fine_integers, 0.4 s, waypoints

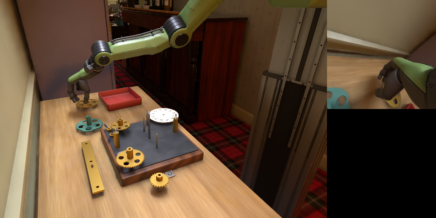R 548 -526 71, 3 -4 -100, 59 -81 5, 27, tips 15 26 124, 24 68 125, 6 68 125, -10 40 66. Base. Camera 755 314 430, -53 -72 -44, -81 59 1
54813,-52612,7082,29423,9556,225,2659,1516,2602,12425,2395,6760,12536,589,6762,12511,-976,4003,6564,0,0,0

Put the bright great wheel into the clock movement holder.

50369,-59994,6989,30344,5986,158,2716,1532,2610,12426,2397,6753,12537,592,6768,12508,-976,4020,6536,-5,0,-4
